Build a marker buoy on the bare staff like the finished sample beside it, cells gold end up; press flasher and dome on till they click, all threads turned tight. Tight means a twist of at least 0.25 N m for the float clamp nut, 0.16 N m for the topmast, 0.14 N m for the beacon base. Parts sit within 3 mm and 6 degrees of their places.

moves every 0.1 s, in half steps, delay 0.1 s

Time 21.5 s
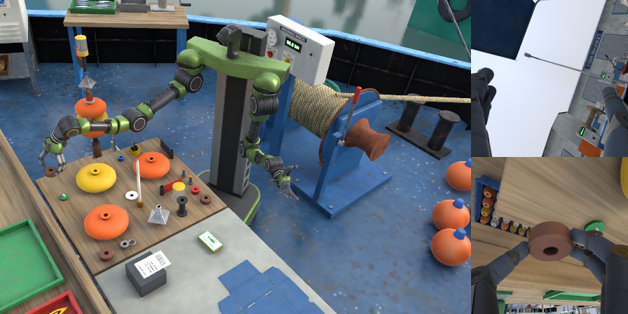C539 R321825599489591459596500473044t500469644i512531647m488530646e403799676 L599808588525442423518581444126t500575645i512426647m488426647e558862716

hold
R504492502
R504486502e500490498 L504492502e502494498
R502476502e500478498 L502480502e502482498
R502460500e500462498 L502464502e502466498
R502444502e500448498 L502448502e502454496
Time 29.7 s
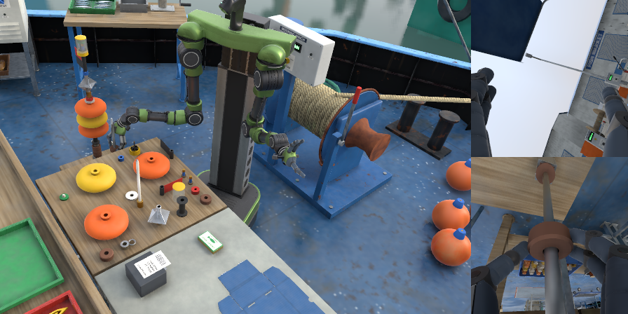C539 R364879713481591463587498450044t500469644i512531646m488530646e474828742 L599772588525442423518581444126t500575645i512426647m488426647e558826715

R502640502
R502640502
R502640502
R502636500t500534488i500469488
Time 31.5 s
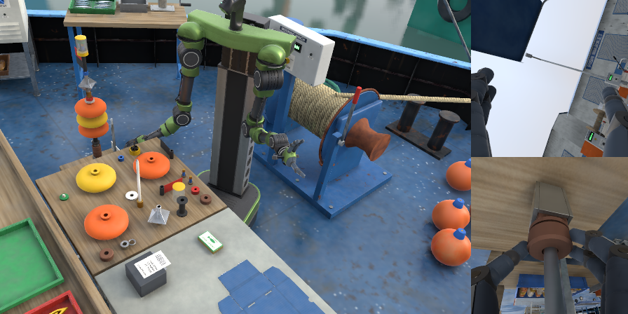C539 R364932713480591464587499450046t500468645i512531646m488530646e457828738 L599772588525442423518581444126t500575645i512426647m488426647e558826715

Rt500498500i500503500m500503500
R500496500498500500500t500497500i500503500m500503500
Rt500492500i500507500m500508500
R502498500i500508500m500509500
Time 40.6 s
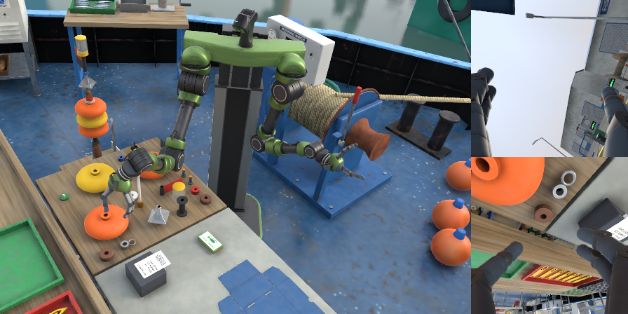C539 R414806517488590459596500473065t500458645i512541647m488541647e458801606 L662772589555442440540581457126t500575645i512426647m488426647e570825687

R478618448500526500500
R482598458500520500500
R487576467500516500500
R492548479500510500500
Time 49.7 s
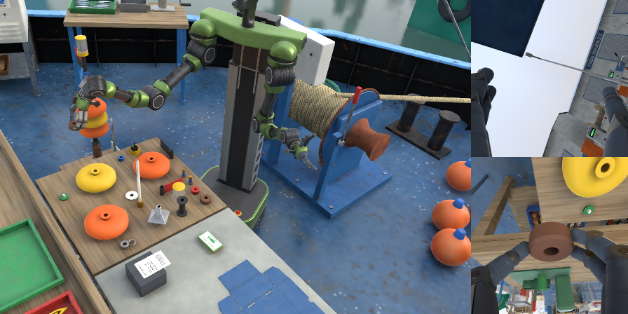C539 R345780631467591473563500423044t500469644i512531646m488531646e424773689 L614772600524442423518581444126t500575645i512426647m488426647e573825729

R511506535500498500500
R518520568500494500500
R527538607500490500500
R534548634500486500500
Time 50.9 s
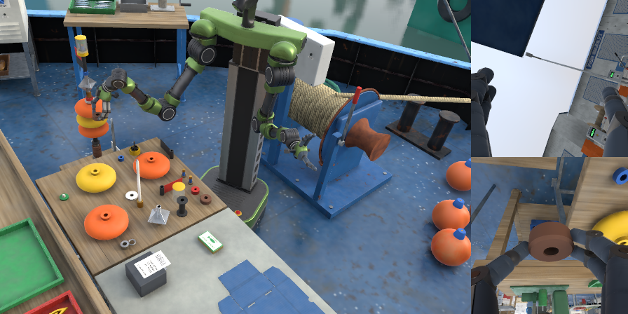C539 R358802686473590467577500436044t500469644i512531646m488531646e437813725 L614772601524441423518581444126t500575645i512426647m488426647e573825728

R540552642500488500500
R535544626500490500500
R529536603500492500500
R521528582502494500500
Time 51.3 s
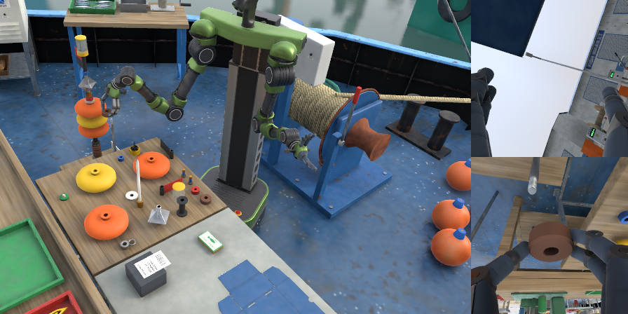C539 R362809704475590466580500440044t500469644i512531646m488531646e444819736 L614772601524441423518581444126t500575645i512426647m488426647e573825728

R515518554
hold
R505500512
hold
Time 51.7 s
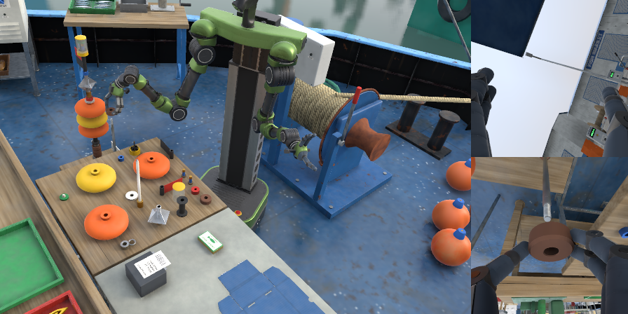C539 R364812713475591466581500442044t500469644i512531646m488531646e450823742 L614772601524441423518581444126t500575645i512426647m488426647e573826728

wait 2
R502506502498500498500
R500514504
R500522504
R500526504
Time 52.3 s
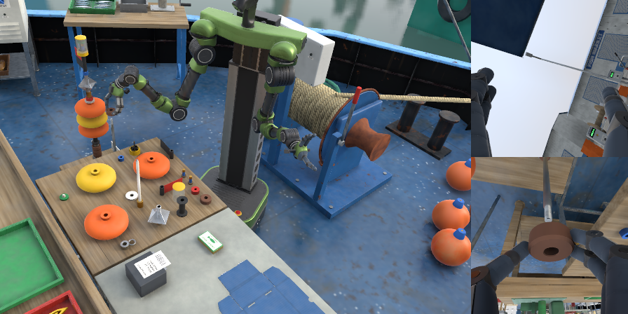C539 R364813713476591465581499442044t500469644i512531646m488531646e450823742 L614772601524441423518581444126t500575645i512426647m488426647e573826728

R502526502500500498500
R502528502
R502528500t500534487m500470489
R502530500
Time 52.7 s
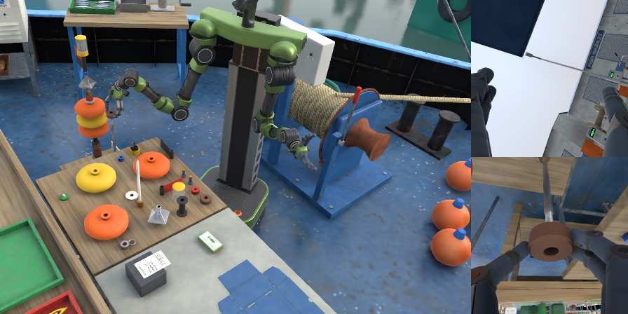C539 R364818713477591465581498442044t500469644i512531646m488531646e453824744 L614772601524441423518581444126t500575645i512426647m488426647e573826728

R502534502
R504540502
R502546502
R504552502
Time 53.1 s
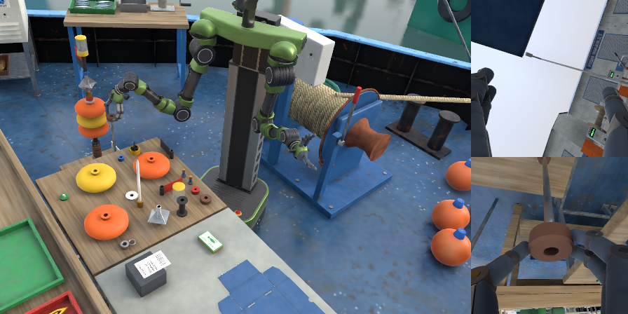C539 R364823713477591465581498442044t500469644i512531646m488531646e455825745 L614772601524442423518581444126t500575645i512426647m488426647e573826728

R502558500
R502570500
R502590500
R504610502
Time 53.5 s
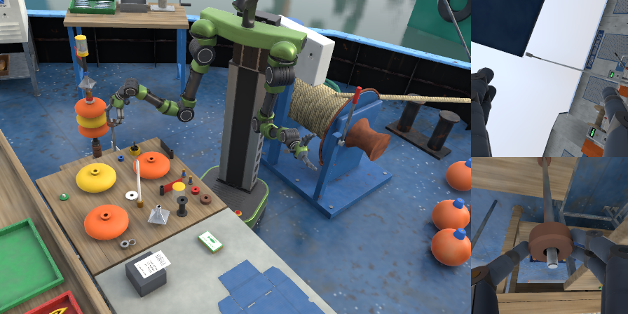C539 R364834713477591465581498442044t500469644i512531646m488531646e462826747 L614772601524442423518581444126t500575645i512426647m488426647e573826728

R504624502
R504632502
R502634502
R504638502
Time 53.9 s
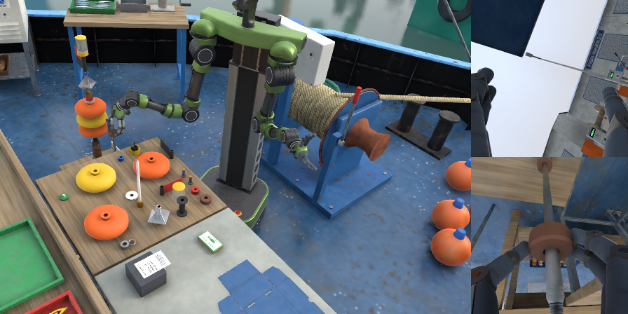C539 R364853713477591466581498442044t500469644i512531646m488531646e469828749 L614772601524442423518581444126t500575645i512426647m488426647e573826728

R504638502
R504638502
R502636502
R502638502
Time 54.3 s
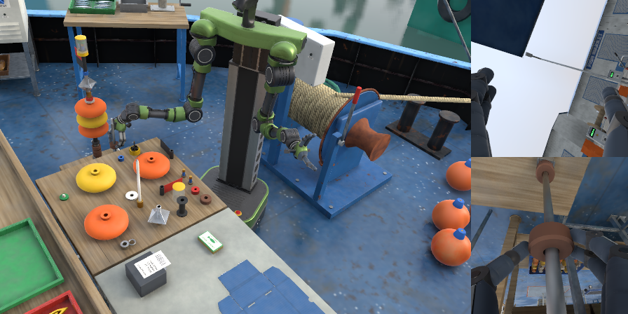C539 R364872713477591465581498442044t500469644i512531646m488531646e472828750 L614772601524442423518581444126t500575645i512426647m488426647e573826728

R502638502
R502638502
R504636502
R504634502
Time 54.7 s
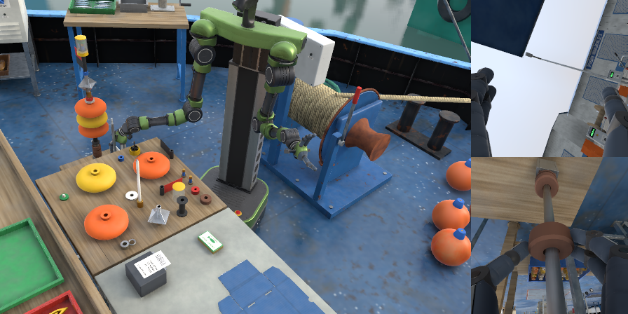C539 R364894713477591465581498442044t500469644i512531646m488531646e471828750 L614772601524442423518581444126t500575645i512426647m488426647e573826728

R502626502
R502614502
R502594502
R504574502
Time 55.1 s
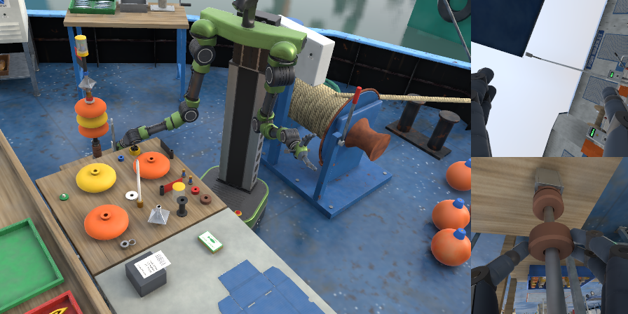C539 R364914713477591465581498442044t500469644i512531646m488531646e465827748 L614772601524442423518581444126t500575645i512426647m488426647e573826728

R504552502
R502534502
R502518502
R502508502500500500500
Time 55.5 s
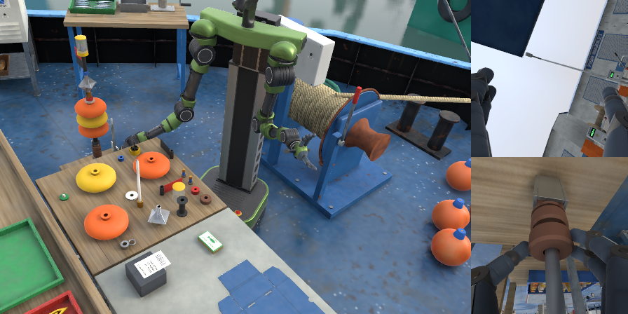C539 R364925713477591465581498442044t500469644i512531646m488531646e458825745 L614772601524442423518581444126t500575645i512426647m488426647e573825728

hold
hold
hold
R502498502t500526492i500476493m500477493
Rt500509498i500492498m500492498
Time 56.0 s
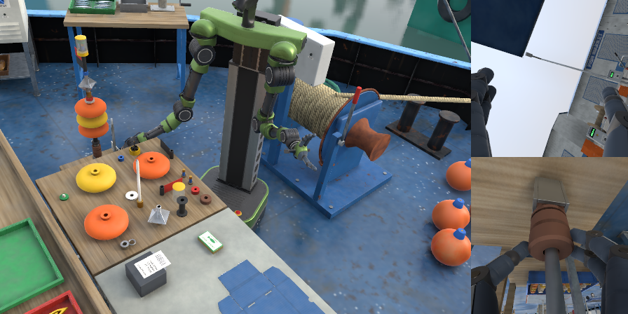C539 R364926713477591465581498442044t500469644i512531646m488531646e458825745 L614772601524442423518581444126t500575645i512426647m488426647e573826728

Rt500499500i500501500m500501500
Rt500498500i500502500m500502500
Rt500498500i500503500m500503500
Rt500497500i500504500m500504500
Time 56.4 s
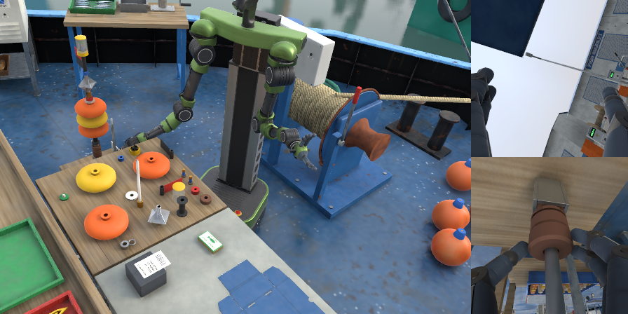C539 R364926713477591465581498442050t500466644i512533646m488533647e458825745 L614772601524442423518581444126t500575645i512426647m488426647e573826728

Rt500492500i500508500m500508500
Rt500492501
Ri500504500
Rt500498501m500502500
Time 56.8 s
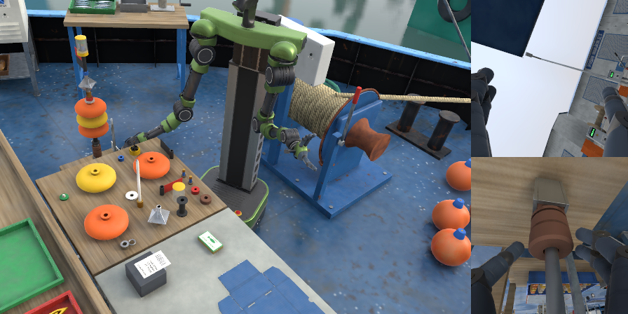C539 R364926713477591465581498442064t500459645i512540646m488540647e458825745 L614772601524442423518581444126t500575645i512426647m488426647e573826728

R502496502
R505488508
R513478515
R516470521
R518466524
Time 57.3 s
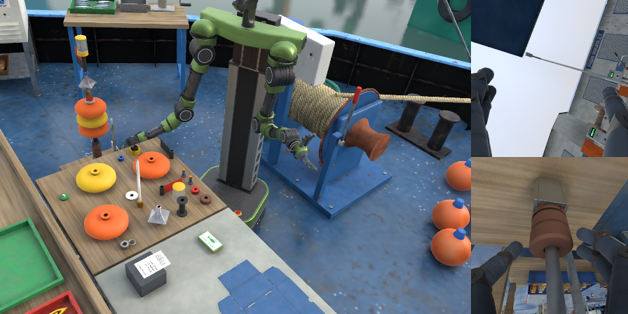C539 R364925714477591465581498442065t500458646i512540646m488541647e460826746 L614772601524442423518581444126t500575645i512426647m488426647e573826728

R518466526
R518466526
R520466526
R520464526
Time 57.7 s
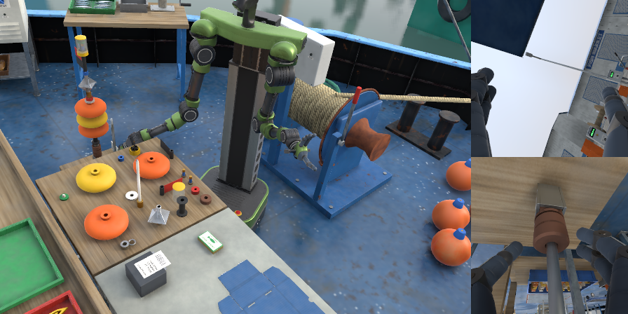C539 R367919718477591465581498442065t500458646i512540646m488541647e468828749 L614772601525442423518581444126t500575645i512426647m488426647e573826728

R524456528500496502500
R527444533498494502500
R537416533498490502500
R545386532496486502500
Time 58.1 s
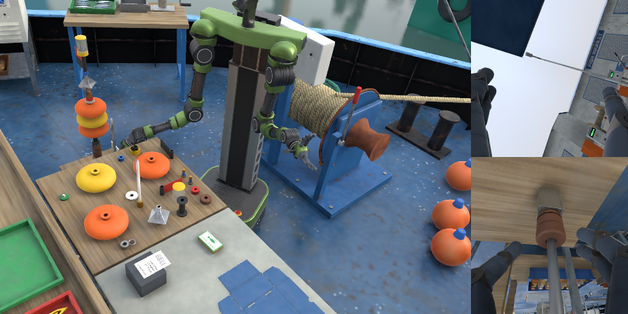C539 R370914722477591465582499443065t500458646i512540646m488541647e474828751 L614772601525442423518581444126t500575645i512426647m488426647e573826728

R553354517498484502500
R554332499498484502500
R552318474498484502500
R548314456498486502500
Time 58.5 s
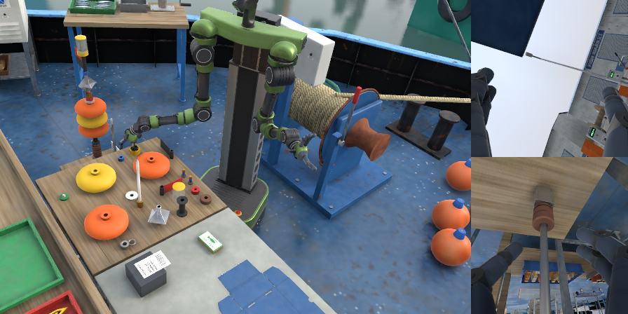C539 R377894725479590462586499449065t500458646i512540646m488541647e487828755 L614772601525441423518581444126t500575645i512426647m488426647e573826728

R543314440498488500500
R540316429500490500500
R541322417500490498500
R542326409500490498500
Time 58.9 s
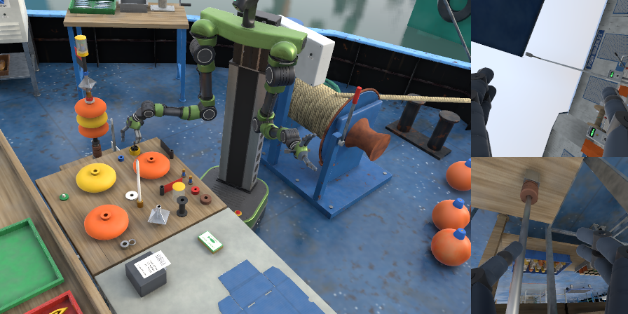C539 R384866718481590461589499454065t500458646i512540646m488541647e492828757 L614772601525442423518581444126t500575645i512426647m488426647e573826728

R549334400500490498500
R558342391500490498500
R573356382500488500500
R585370373498486500500
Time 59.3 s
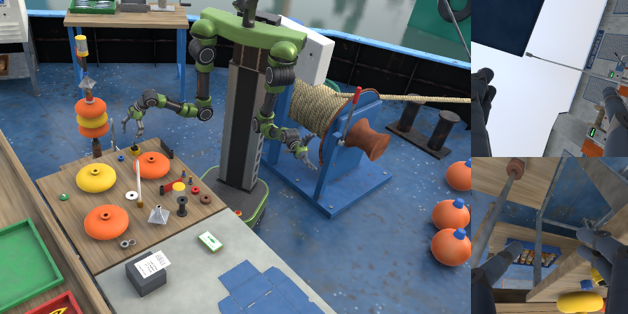C539 R391840703483590460591499459065t500458646i512540646m488541647e484828755 L614772601525442423518581444126t500575645i512426647m488426647e573826728

R600390366498486500500
R611408361496484500500
R623430358496484500500
R631448355496482500500
